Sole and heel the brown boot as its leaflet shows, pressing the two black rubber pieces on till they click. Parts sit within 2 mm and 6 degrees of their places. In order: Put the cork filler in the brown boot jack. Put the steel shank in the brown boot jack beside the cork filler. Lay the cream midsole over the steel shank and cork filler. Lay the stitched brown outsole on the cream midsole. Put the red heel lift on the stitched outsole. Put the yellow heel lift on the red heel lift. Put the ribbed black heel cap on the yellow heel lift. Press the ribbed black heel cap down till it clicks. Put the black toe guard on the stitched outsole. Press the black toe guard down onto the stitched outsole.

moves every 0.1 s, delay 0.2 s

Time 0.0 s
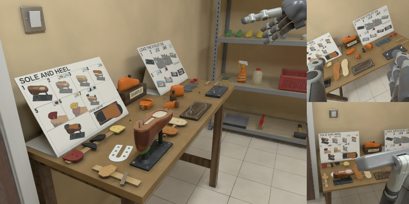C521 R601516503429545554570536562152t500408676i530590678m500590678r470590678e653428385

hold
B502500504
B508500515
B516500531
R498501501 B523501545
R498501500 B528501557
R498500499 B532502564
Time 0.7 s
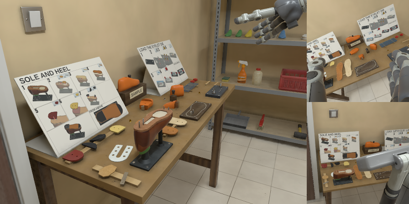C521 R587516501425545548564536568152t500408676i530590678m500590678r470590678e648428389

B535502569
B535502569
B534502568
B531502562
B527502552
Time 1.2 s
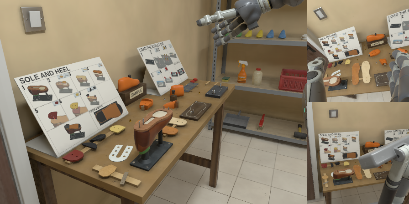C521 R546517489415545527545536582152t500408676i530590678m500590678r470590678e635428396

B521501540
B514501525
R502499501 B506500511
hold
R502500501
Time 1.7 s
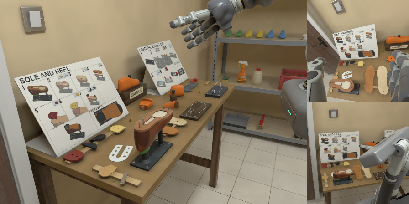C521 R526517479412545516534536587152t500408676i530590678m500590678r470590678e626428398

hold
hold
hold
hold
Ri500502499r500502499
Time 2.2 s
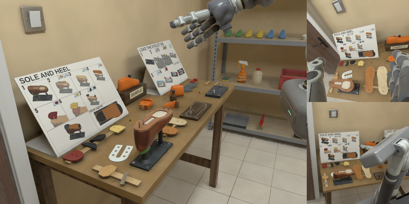C521 R527517479412545516534536587152t500408676i530590678m500590678r470590678e626427398

Ri500510495r500510495
Ri500520490r500520490
Ri500523487r500523487
Ri500523484r500523484
Ri500515488r500515488
Ri500510492r500510492
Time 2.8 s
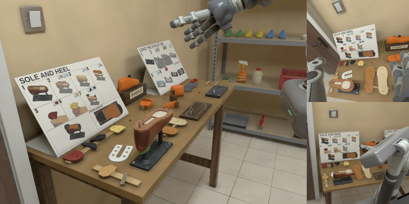C521 R527517479412545516534536587152t500407676i530612667m500590678r470612667e626427398

hold
hold
hold
Re504500502
hold
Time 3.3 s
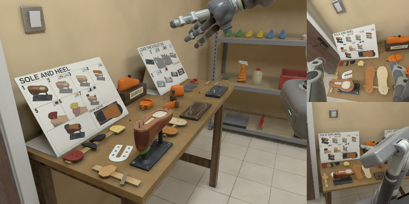C521 R527517479412545516534536587152t500407676i530625656m500590678r470625656e626427398

Re507500504
hold
Re508500504
hold
Rt500502500m500498500e508501504
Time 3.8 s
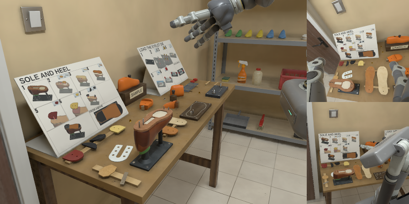C521 R527517479412545516534536587152t500407676i530625656m500590678r470625656e630428400

R496503496498501499500t500511500m500489500
R490506490495502497500t500512500m500488500
R483511481491505495500t500510499m500489499
R478516473487507493500t500508499m500490499
R476521467485508492500t500507500m500489500
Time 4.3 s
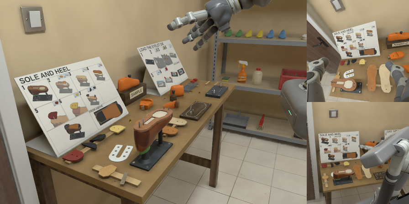C521 R524519476414549515537539584137t500418677i530625656m500579679r470625656e632428401

R474522465485509491500t500507500m500488500
R476521466487510491500t500507500m500488500e493498508
R479519470488509493500t500507500m500488500
R482517473489508494500t500508499m500488500
R484515477491507494500t500508499m500488500
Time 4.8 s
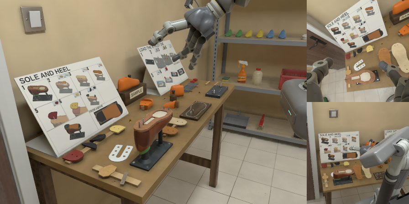C521 R511530458425565514557552564109t500429676i530625657m500561678r470625657e629427403

R486513479492506495500t500509499m500488495
R487512481493506495500t500509500m500488490
R488512482493506495500t500510500m500486483
R489510484494506496500t500510500m500489487
R491510485495505496500t500510500m500497493
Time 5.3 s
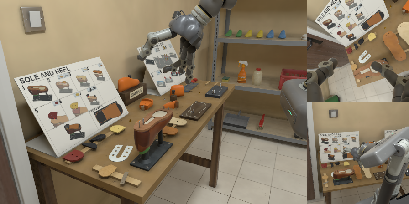C521 R502539445435575512571554546073t500442676i530625657m500538667r470625657e619426407

R492509486495505497500t500512492m500498498
R492509486495505497500t500512488
R492509486495505496500t500512484
R493507489496504497500t500509492i500499501m500498500r500499501
R496504494t500506501i500496504m500490496r500496504
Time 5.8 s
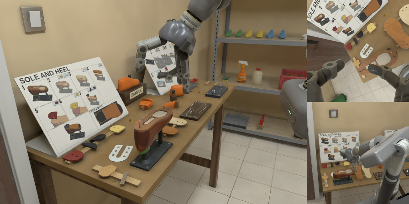C521 R498544437442581510578552534048t500461665i530625657m500532660r470625657e612426409

R498503496499502499500t500496503i500499500m500501500r500499500
R498502496499502499500t500500497i500501499m500503501r500501499
R497502497499501499500t500501495
R497502496499501499500t500502498i500500501m500495498r500500501
R498503496499501499500t500497501i500499500m500501500r500499500
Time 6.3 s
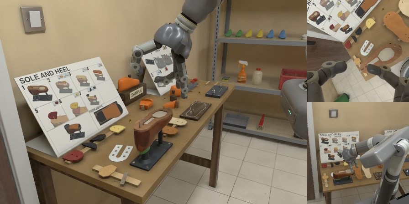C521 R496546434444582510581551530043t500465659i530625657m500531660r470625657e610427412

R498503496498501499500t500500499m500498499r500499501
R498503496498502499500t500501498i500502498m500503501r500502498
R497502497499502499500i500503497
R497502496499501499500i500503497r500503497
R497502496499501499500i500505496
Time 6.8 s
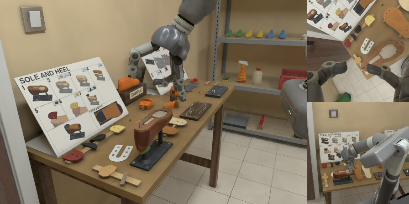C521 R495548432446584510582550526042t500465658i530621660m500531659r470623659e608427416

R498502497499502499500i500505496
R498503496e496501498
R498503496499501499500e495501496
R497502495499501499500e494500496
R497503495499502499500e494500497
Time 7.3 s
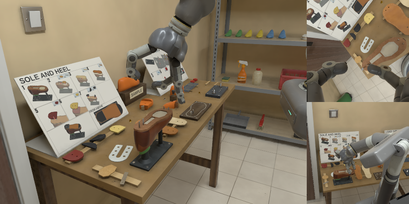C521 R494549430447585509584549523042t500466658i530624658m500531660r470622659e606427417

R497503496499502499500e494501497
R497503496499502499500e495501497
R498502496499502499500e495501496
R498503496499502499500e494501496
R497504495498502498500e493501495
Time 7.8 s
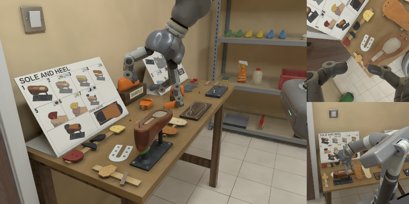C521 R492551428450586509586548519042t500466658i530625657m500531660r470622659e603428415

R496504494498502498500e492501494
R496504494499502499500e492501494
R497504494499502499500e492501495
R497504495498502498500e492502495
R496504495498502498500
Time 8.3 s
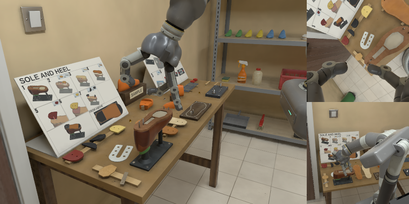C521 R490553425452588509588546514042t500466658i530625657m500531660r470622659e598428412

R496504494499502499500
R496504494499503499500
R497504494498503498500
R496504494498502498500
R496504495499502499500
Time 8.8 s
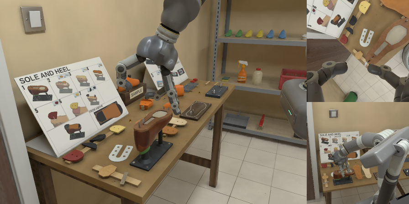C521 R489555422455589508589544509042t500466658i530625657m500531660r470622659e595429410

R495507492498503498500
R488516482495508494500
R480525475493513491500
R476531471493515490500
R477534474493516490500
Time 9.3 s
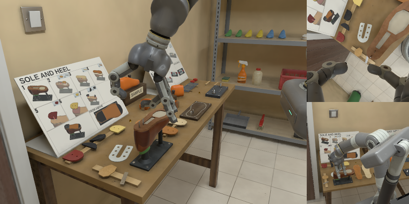C521 R484561415463593507593537497043t500466658i530625657m500531660r470622659e587432406

R478536480493516490500e454535463
R478539485494516490500e455540465
R479542490495515490500e456545472
R481543498496515490500e457548478
R483542507496514492500e461548486
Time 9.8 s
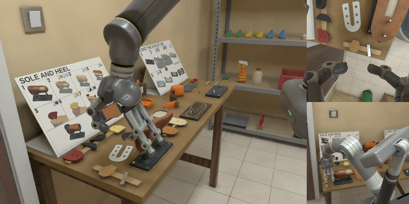C521 R471583403487599503591513462043t500466658i530625657m500531660r470622659e557455382

R486540513497512493500e466545494
R491531514498508495500e476536497
R495521511499505497500e485526496
R498510507e493514497
hold
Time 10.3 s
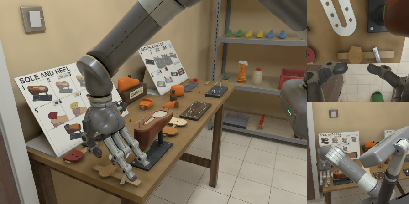C521 R465602407500600500583500444043t500466658i530625657m500531660r470622659e541477377

hold
hold
R500505500
R499511501e496511495
R499515501e496516491
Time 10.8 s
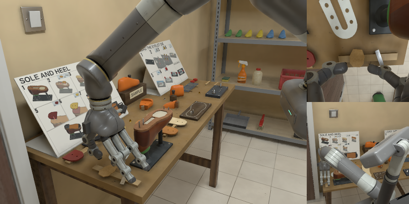C521 R465604408500600500583500444043t500466658i530625657m500531660r470622659e540479377

R500515500e496517490
R500513500e497514491
R500510500t500505500m500496500r500503497e498511493
R500506501t500512500m500489500e499508494
R500503500t500503500i500499501m500498500r500501499e500506494
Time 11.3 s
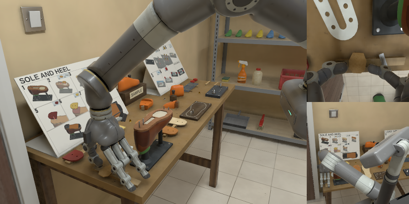C521 R465611408500600500583500444041t500466658i530625657m500531660r470622659e538487372

Rt500501500i500500499m500498500r500503497e501503496
R501501500t500499499i500499501m500497498r500502498
Rt500500499i500495504m500496499r500499500
Rt500501499i500493506m500496499r500498502
R500499500t500502499i500493506r500498502
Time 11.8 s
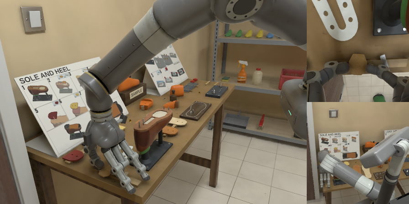C521 R465612408500600500583500444034t500470658i530623658m500527660r470619662e538488370

R498491500500498500500i500492506r500499500
R494482499500494500500r500499501
R483474496500483500500r500498501
R472471493500472500500i500496502r500496503
R465469491500466500500i500496502r500499501
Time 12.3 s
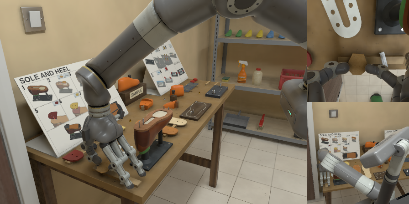C521 R463607408500600500587500450033t500469658i530613666m500526660r470617664e539486371

R466468492500463500500
R474470495500462500500
R484473500500463500500
R495475505499463500500
R504477509499463500500
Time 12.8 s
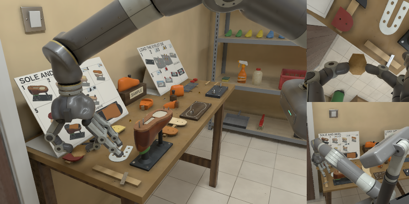C521 R446588404500600501597500523033t500470658i530608669m500526660r470614666e535483382

R512480513499463500500
R519482515500463500500
R525483518500463500500
R529484520500463499500
R533485523500463499500
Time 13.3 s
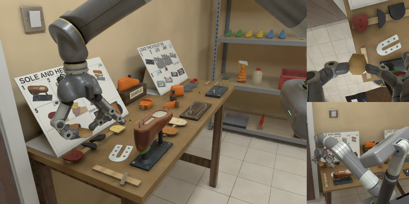C521 R453578411499600500558500582033t500470658i530608669m500526660r470615666e542468391

R536487523500463499500
R538489523500463499500
R539491524500463499500
R539493525500463499500
R540495525500463499500
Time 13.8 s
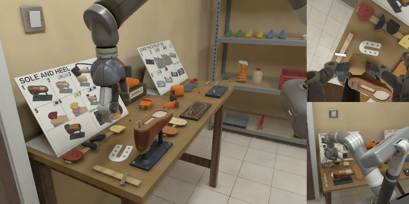C521 R473571424499600500489500599033t500470658i530608669m500526660r470615666e555451403

R541499525500463499500
R542503525500463499500
R541507525500464499500
R539510524500467499500
R530510518500476499500
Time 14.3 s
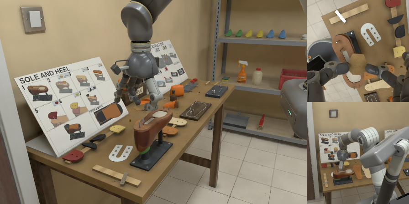C521 R493571437499600500431500573033t500470658i530608669m500526660r470615666e567441413

R520508512500485499500
R509504505500492499500
hold
hold
R500505501501500499500
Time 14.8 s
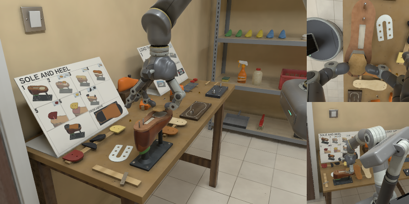C521 R505575444500600500411500545033t500470658i530608669m500526660r470615666e573438419

R500510501502500499500
R500511500502500500500
R500509499
hold
R500501500
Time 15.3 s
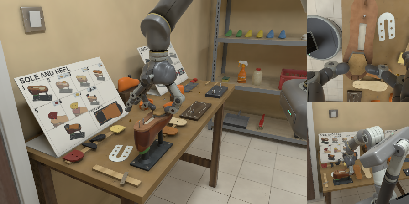C521 R505579444501600502411500545033t500470658i530608669m500526660r470615666e570440418

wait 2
Rt500501500m500498500
R500501500t500501500m500499500
Rt500498500m500502500
R500499500t500497500m500503500
R500495500t500495500m500505500
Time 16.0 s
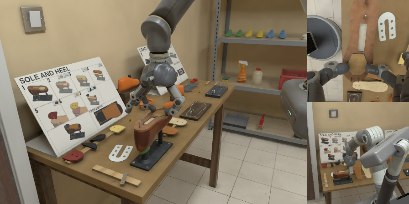C521 R505580444501600502411500545034t500469658i530608669m500526660r470615666e569440419

R500491500t500497500i500505497m500504500r500503498
R500490500t500499500i500510493r500506495
R500491500i500511492r500507494
Ri500510493r500507494
Ri500507495
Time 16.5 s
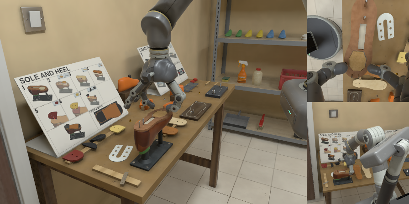C521 R505575444501600502411500545042t500466658i530617663m500531660r470619662e572438418

R500500500i500504497r500503497
hold
R499499499500499500500t500505500i500501499m500496500
R495497494t500513500m500488500
R490495486500498500500m500488500
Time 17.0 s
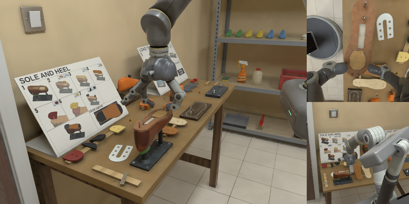C521 R505575444501600502411500545041t500467658i530624657m500531660r470624657e572438418

R485494476500496500500t500500499m500499500
R480493467501495500500t500499499i500499501m500498498r500496503
R477492460501495500500t500498500i500501499m500496500r500501500
R478495456500494500500t500503500m500495500
R479500455500493500500t500505501i500502498
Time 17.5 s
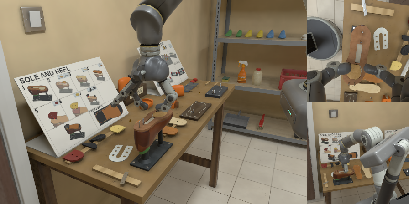C521 R496571430501600503408499538024t500474657i530623659m500521659r470623658e570439413

R479507457501492500500t500505500
R480519462501492500500t500499500
R482531468500493500500t500501499i500500499m500496499r500496504
R484540476500493500500t500502500i500502498m500500501r500499500
R486543481500493500500t500502499i500502498m500498499r500499501
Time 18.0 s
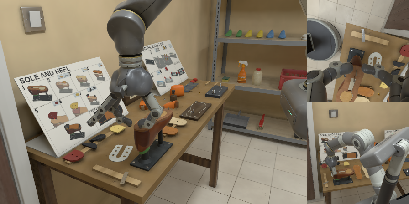C521 R485579408501600504403500525017t500477658i530622660m500517660r470625657e560446405

R489543486500494500500t500502500i500503497m500502500r500502498
R491540490500495501500i500505496
R494531494500496501500
R496520496500497501500
R498510499i500504496
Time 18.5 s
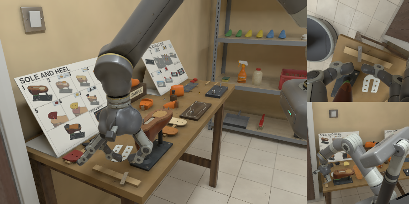C521 R479600400502600505401501514015t500479658i530621660m500518660r470623659e546460400

hold
hold
Ri500504496
R500501500
R500506501
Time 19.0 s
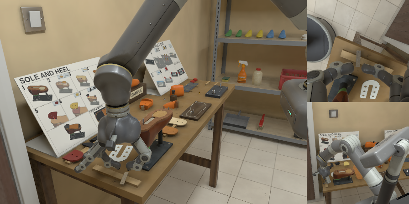C521 R479603400501600505401500513015t500480658i530622660m500518660r470623659e545461400

R499511503
R499514503
R499514502
R500513501
R500510500t500504500i500503497m500496500r500502498
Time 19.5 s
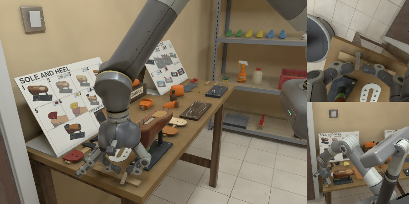C521 R478609401501600505401500513015t500480658i530622660m500518660r470623659e542465400

R500506500t500505500
R500503500m500496500
Rt500504500m500496500
Rt500503500m500496500
Rt500503500m500496500
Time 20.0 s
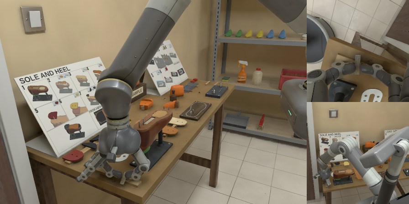C521 R478612401501600505401500513007t500484657i530621660m500514660r470622659e541467400

Rt500500499i500503497m500499499r500502498
R500499500t500501498i500499500m500496497r500499501
R500493501i500497503r500496504
R500484502500501500500t500503499i500496503m500496498r500494505
R499472505500503500500i500497502r500494504
R497463509500505500500i500497502r500495504
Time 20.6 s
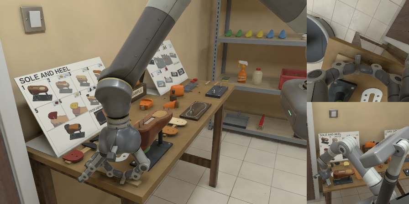C521 R478611401501600505401500513005t500484658i530617664m500512659r470620661e541466400

R495457513500506500500i500494504r500496503
R496455515500506500500i500494504r500495503
R497454516500506499500i500494504r500498501
R500455518500507499500i500496503r500498501
R507461524500508499500i500497502r500496503
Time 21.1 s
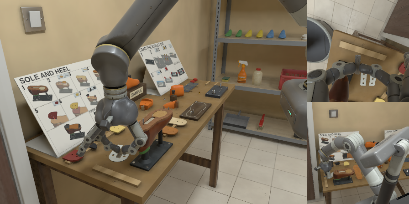C521 R477588407500600505403499523005t500485658i530609669m500512660r470610668e552453404

R514469530500509499500
R522482534500509499500i500500499r500497502
R529494535500508500500i500500499r500500499
R532502531500507500500i500498501
R531505525500506499500i500497502r500499500
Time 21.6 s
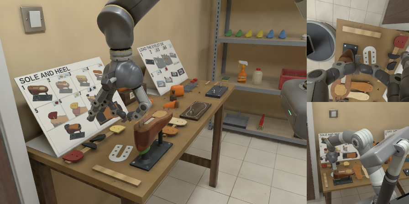C521 R482572420502600505407500537005t500485658i530606671m500513660r470607671e561445409

R524507514501505499500r500496502
R516507504501503499500
R508504499
R502501499500501500500
R500500500
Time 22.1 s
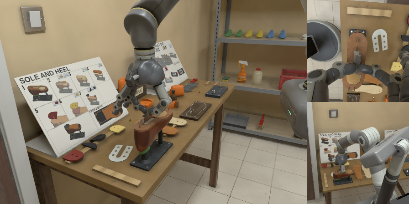C521 R496574431502600505411500546005t500485658i530603672m500513660r470604672e568441412

hold
R500501500
R499506500
R499510500
R499511500500501500500
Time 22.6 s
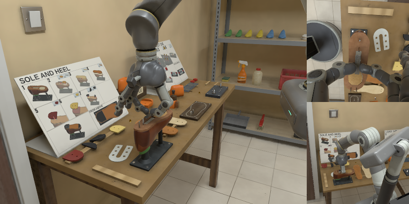C521 R497575431502600505412500547005t500485658i530603673m500513660r470603672e568441412

R500508500
R500504501
hold
R500500500
hold
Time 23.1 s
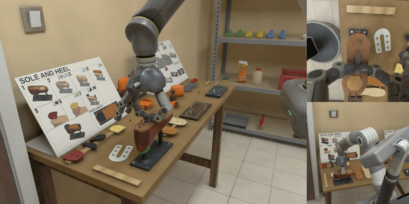C521 R496579431502600505412500548005t500485658i530603673m500513660r470603672e565443412

Rt500502498m500497499
Rt500501500m500499500
R500501500t500499500m500501500
Rt500497500m500502499
R500498500t500496500m500504500
R500492500t500496500m500504500
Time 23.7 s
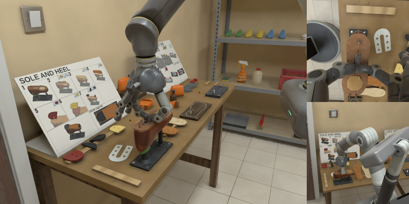C521 R496580431502600505412500548006t500484658i530603673m500513660r470603672e565443412

R500486500t500497500i500508495r500508495
R500484500i500515490r500514491
R500485500i500516489r500516489
R500492500i500513490r500513491
R500497500i500508494r500508494
